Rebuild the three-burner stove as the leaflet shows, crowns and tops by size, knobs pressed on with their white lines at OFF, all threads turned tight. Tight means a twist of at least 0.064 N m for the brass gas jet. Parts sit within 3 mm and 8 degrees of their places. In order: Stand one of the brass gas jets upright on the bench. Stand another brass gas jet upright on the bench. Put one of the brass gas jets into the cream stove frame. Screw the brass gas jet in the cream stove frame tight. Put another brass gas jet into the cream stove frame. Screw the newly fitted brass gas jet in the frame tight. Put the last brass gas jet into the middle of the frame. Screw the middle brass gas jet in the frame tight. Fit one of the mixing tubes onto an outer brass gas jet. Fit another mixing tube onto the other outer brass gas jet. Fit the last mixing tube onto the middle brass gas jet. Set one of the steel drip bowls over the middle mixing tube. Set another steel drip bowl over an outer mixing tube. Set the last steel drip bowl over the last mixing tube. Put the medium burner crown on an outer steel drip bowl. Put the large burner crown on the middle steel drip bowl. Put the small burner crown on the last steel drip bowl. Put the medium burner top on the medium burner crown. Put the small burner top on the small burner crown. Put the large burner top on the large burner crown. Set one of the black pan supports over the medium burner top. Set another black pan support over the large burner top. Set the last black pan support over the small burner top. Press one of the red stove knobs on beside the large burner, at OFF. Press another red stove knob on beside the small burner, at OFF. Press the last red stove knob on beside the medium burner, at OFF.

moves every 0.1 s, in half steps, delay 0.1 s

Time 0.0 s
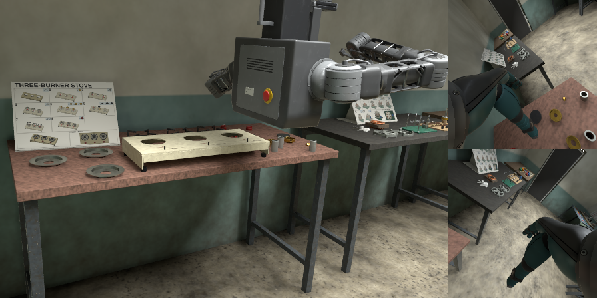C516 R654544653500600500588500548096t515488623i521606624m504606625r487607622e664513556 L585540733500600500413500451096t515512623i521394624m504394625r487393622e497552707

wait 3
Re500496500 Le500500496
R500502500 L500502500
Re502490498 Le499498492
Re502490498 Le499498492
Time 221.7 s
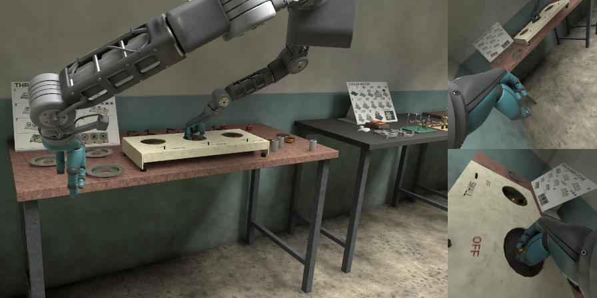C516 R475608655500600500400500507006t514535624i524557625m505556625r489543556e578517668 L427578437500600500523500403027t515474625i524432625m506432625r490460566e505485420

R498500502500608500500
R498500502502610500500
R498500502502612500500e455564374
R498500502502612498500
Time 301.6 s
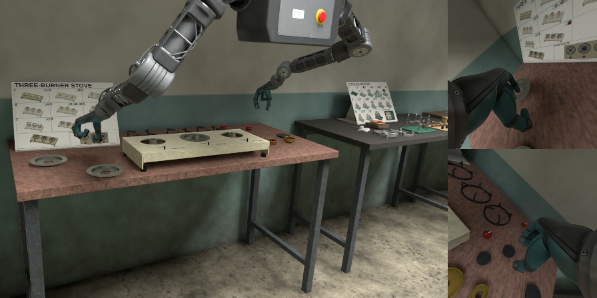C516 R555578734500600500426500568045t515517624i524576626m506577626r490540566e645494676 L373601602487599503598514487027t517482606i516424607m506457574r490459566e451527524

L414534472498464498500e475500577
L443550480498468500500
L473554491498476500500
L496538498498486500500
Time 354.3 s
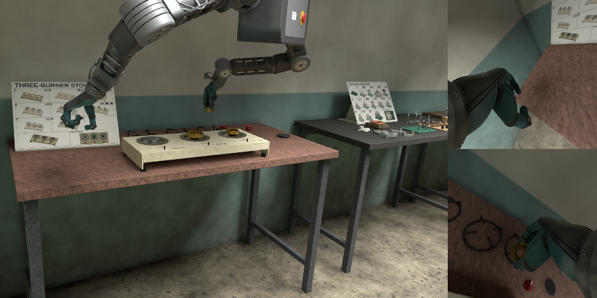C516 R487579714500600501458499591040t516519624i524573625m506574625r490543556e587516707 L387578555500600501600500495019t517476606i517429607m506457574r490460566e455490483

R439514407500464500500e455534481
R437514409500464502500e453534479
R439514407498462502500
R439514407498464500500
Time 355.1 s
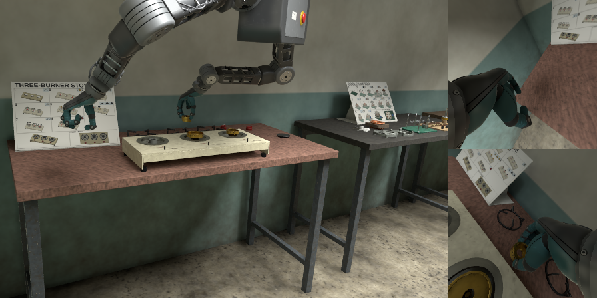C516 R461586674500600501417499556040t516519624i524573625m506574625r490543556e564532695 L387578555500600500600501495019t517476606i517429607m506457574r490460566e455490483

R439512409500464502500t502535488i498482495 L498500500
R439512407498462502500
R441514406498462500500
R439512407500464500500e428508470
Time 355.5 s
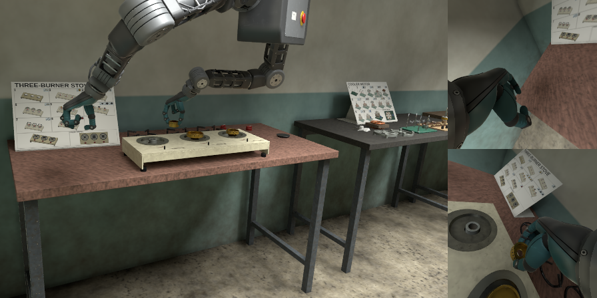C516 R450588658499600501407499537040t515519624i524573625m506574625r490543556e555535690 L387578555500600500600500495019t517476606i517429607m506457574r490460566e455490483

R439512407500464500500
R441512412500466500500
R451510425498470500500
R463508442498478500500
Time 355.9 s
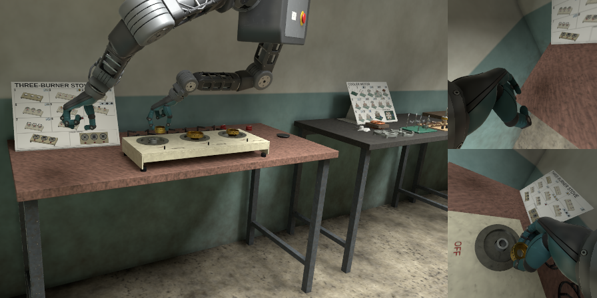C516 R438591639500600501401500512040t515519624i524573625m506574625r490543556e541536684 L387578555499600500600501495019t517476606i517429607m506457574r490460566e455490483

R480504468498488500500
hold
hold
hold
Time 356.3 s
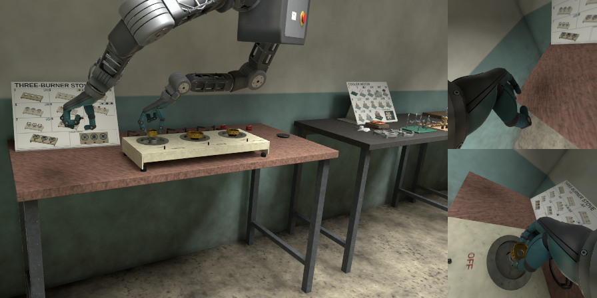C516 R433592631500600500400500502040t515519624i524573625m506574625r490543556e535536680 L387578555500600501600501495019t517476606i517429607m506457574r490460566e455490483

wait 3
R500500502
Rt504536488
hold
hold
R501502494512500501500
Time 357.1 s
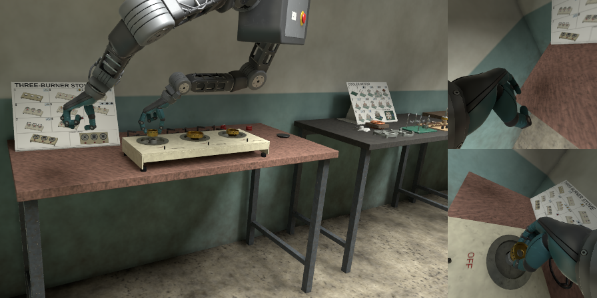C516 R434592631500600500400500502040t515519624i524573625m506574625r490543556e535536680 L387578555500600501600500495019t517476606i517429607m506457574r490460566e455490483

R503504488524500501500
R504506479532500500500
R502508482534500500500
R502508486528500501500
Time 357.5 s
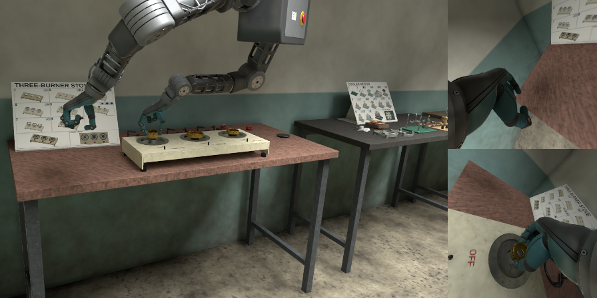C516 R434594630499599516400499502040t515519624i524573625m506574625r490543556e533537676 L387578555500600501600500495019t517476606i517429607m506457574r490460566e455490483

R501508492518500500500
R500510500
R498510504504500500500
R501506508
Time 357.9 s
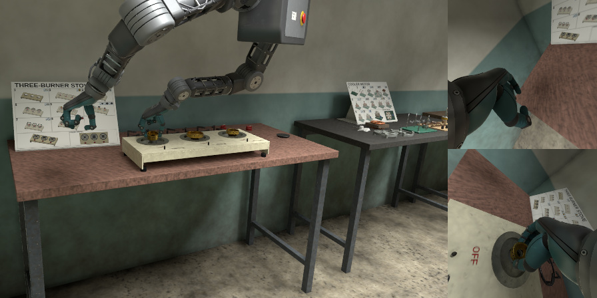C516 R434596629499596527400499502040t515519624i524573625m506574625r490543556e530537672 L387578555500600501600500495019t517476606i517429607m506457574r490460566e455490483

R501502510498500500500
R501502510490500501500e506496519
R499504508480500500500
R499506508472498501500 L500500500
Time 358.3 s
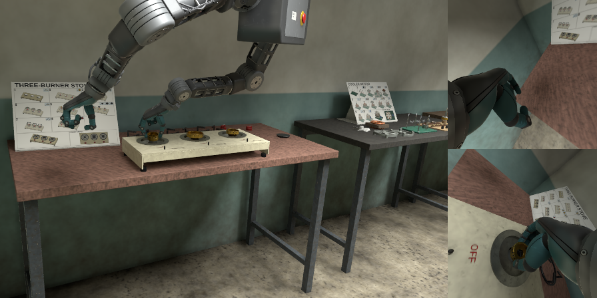C516 R434596630499597523400498502040t515519624i524573625m506574625r490543556e531537673 L387578555500600501600500495019t517476606i517429607m506457574r490460566e455490483

R501508510470500500500
R501508506476500501500
R498506502484500500500
R500504500492500501500
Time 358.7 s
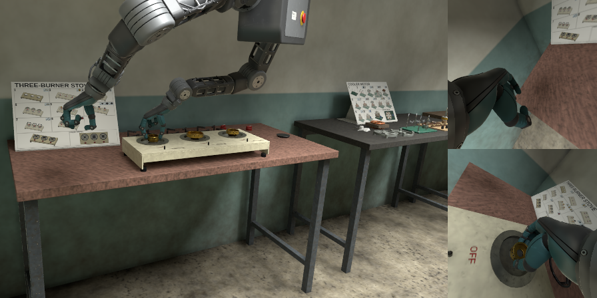C516 R434598631498600506400498502040t515519624i524573625m506574625r490543556e534536678 L387578555500600501600500495019t517476606i517429607m506457574r490460566e455490483

hold
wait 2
Rt502519496i499491498m500491497
Rt501500500i500499500m500499500
Rt500498500i500502500m500502500
